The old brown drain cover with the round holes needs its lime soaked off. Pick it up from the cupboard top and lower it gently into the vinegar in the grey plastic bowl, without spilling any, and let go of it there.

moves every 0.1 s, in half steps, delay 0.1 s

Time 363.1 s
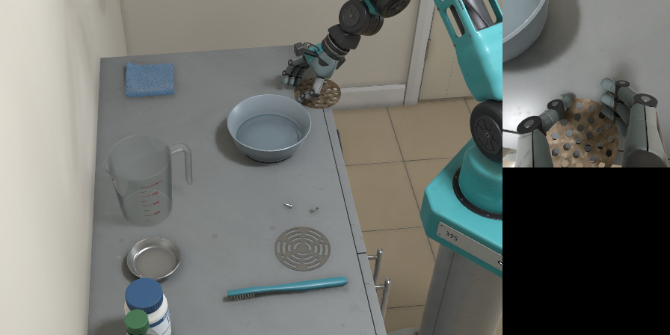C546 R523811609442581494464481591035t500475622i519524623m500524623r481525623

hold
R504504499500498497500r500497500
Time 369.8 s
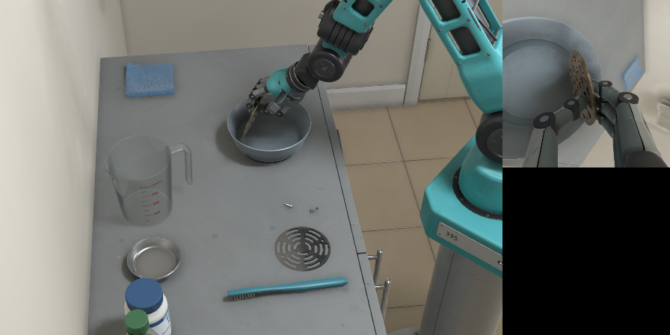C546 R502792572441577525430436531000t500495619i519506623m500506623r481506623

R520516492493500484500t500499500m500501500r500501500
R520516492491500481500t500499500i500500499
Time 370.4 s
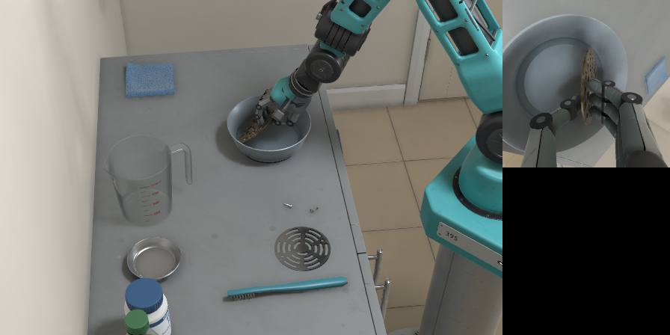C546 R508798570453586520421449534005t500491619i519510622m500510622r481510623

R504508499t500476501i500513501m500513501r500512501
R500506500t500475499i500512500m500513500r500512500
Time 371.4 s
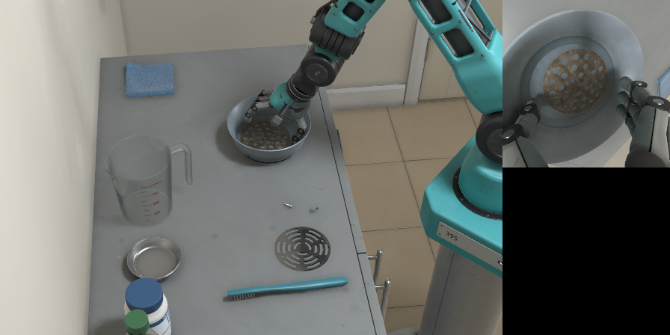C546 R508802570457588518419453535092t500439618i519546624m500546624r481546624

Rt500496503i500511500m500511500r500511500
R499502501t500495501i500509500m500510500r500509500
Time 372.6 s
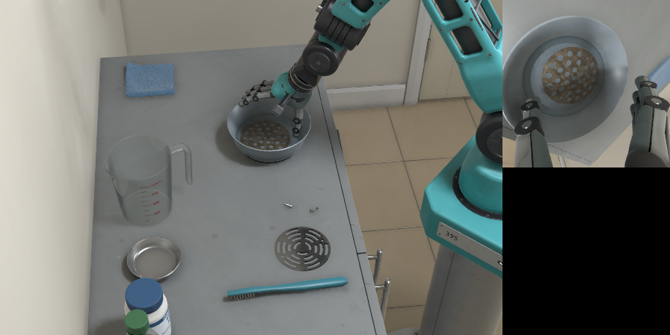C546 R509794569456588519419453535106t500436622i519563623m500563623r481563623

R529412489505500511500
R529416487505500511500
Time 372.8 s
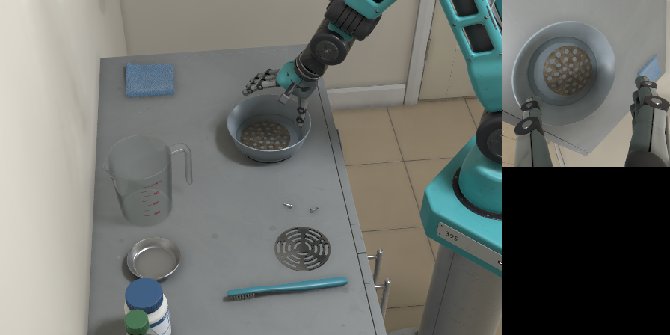C546 R511785568453586520421449534106t500436622i519563623m500563623r481563623

R524432488504500510500
R517452492503500506500
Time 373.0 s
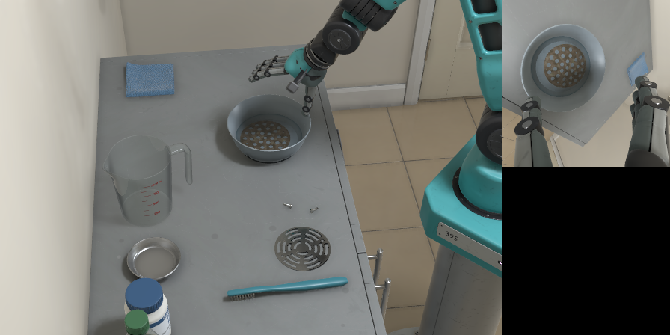C546 R514776567450584522423445533106t500436622i519563623m500563623r481563623

R509476497
hold
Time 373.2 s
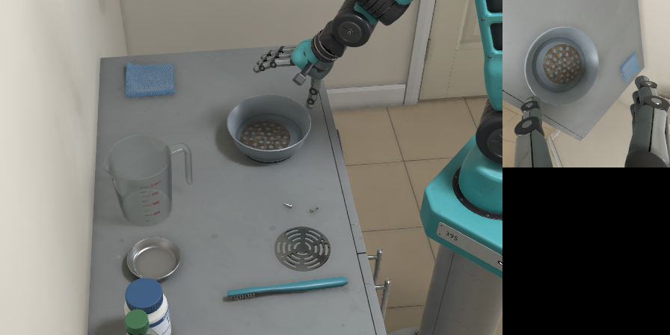C546 R516770566448582523425443533106t500436622i519563623m500563623r481563623

hold
hold
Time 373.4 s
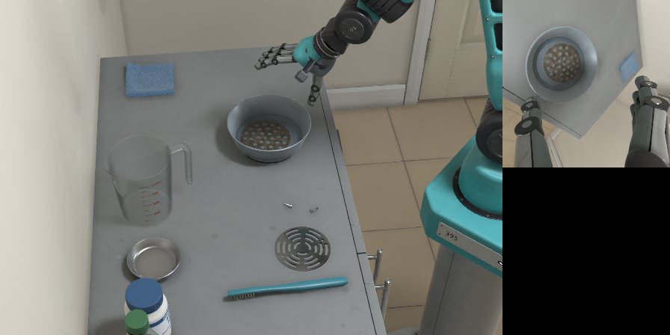C546 R516769566448582523425443532106t500436622i519563623m500563623r481563623

hold
hold
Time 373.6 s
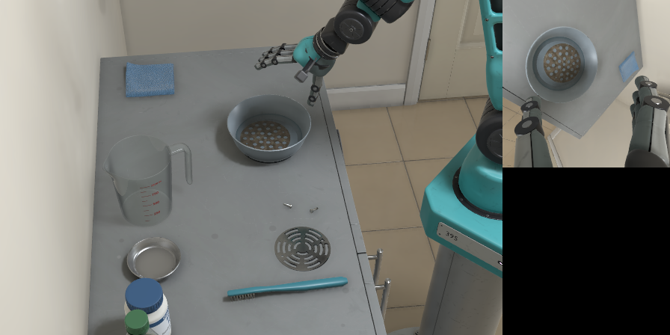C546 R516769566448582523425443532106t500436622i519563623m500563623r481563623

hold
hold
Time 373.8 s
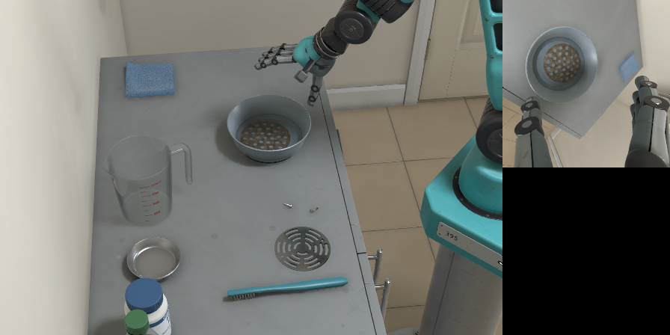C546 R516769566448582523425443532106t500436622i519563623m500563623r481563623

hold
hold
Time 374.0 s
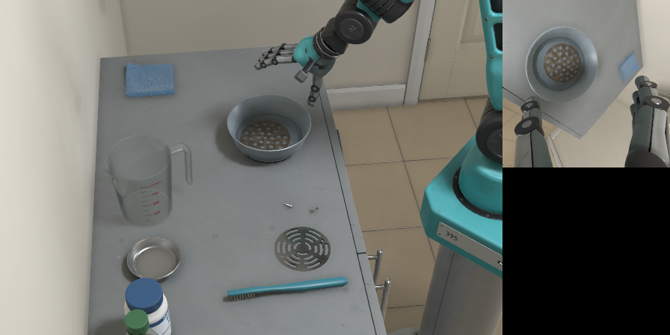C546 R516769566448582523425443532106t500436622i519563623m500563623r481563623

hold
hold
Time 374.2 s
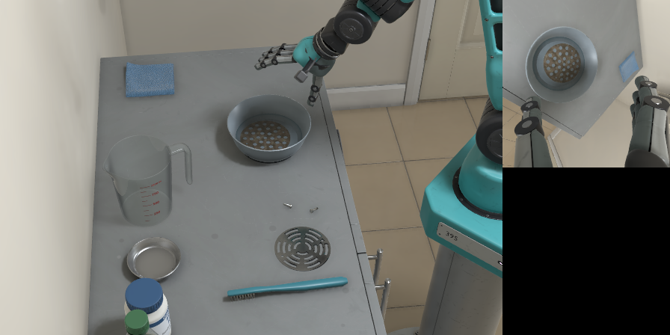C546 R516769566448582523425443532106t500436622i519563623m500563623r481563623

hold
hold
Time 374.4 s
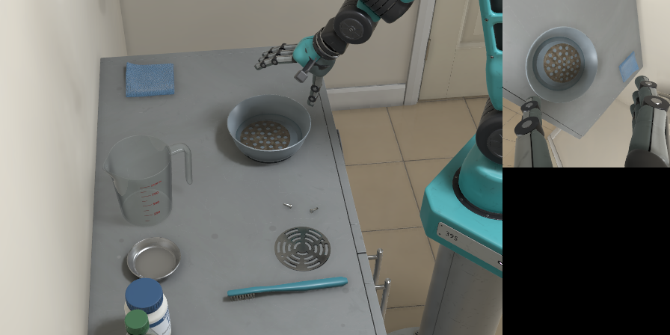C546 R516769566448582523425443532106t500436622i519563623m500563623r481563623

hold
hold
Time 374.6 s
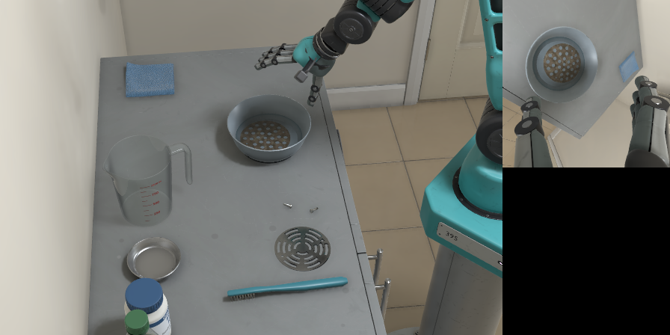C546 R516769566448582523425443532106t500436622i519563623m500563623r481563623

done
